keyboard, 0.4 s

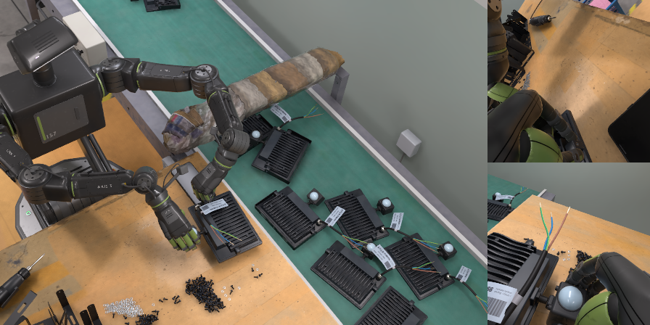R -58 1505 860, 35 93 6, 46 -12 -88, 41, tips 15 19 124, 21 75 126, 4 76 126, -13 74 121, -28 71 109. L -21 1505 990, 9 98 -15, 86 0 50, 2, tips 15 -33 124, 16 -55 125, 7 -45 63, -10 -43 56, -22 -42 51. Camera 2331, 5 80 60, 100 -6 0

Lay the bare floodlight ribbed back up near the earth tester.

R> a77 r12 w1 x15 L> a77 r13 w1 x2
